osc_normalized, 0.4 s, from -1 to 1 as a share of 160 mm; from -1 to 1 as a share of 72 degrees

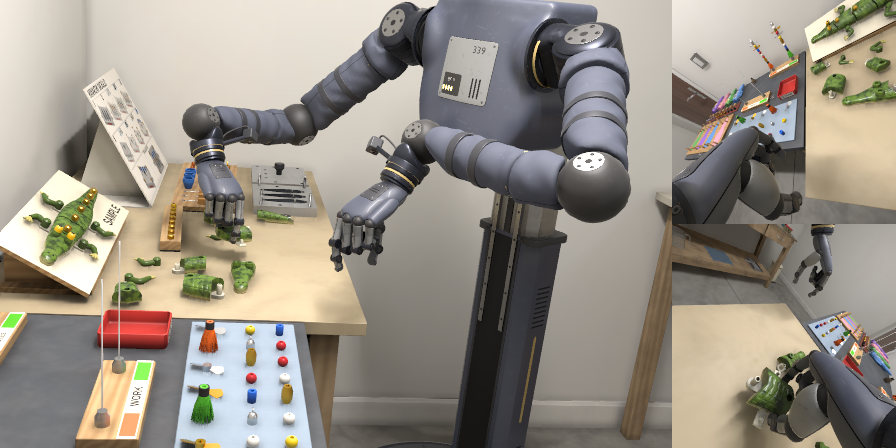R 476 -233 56, 1 0 -100, 4 100 0, 27, tips 15 17 124, 16 74 125, 7 45 63, -10 42 56, -22 41 51. L 420 99 104, 0 0 -100, -100 0 0, 34, tips 15 -13 124, 15 -80 125, 6 -43 74, -10 -41 66, -21 -39 60. Base. Camera 1177 1020 527, -58 -76 -29, -81 59 9

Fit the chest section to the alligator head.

[-0.146, 0.270, 0.054, 0.002, 0.002, 0.433, 0.75, 0.000, 0.000, 0.000, 0.000, 0.000, 0.000, 0.000, 0.000, 0.000, 0.002, 0.005, -0.006, 0.000, 0.000, 0.000, 0.000, 0.000, 0.000, 0.000, 0.000, 0.000, 0.29, 0.000, 0.000, 0.000, 0.000, 0.000, 0.000, 0.000, 0.000, 0.000, 0.000, 0.000, 0.000, 0.000, 0.000, 0.000, 0.000, 0.000, 0.000]
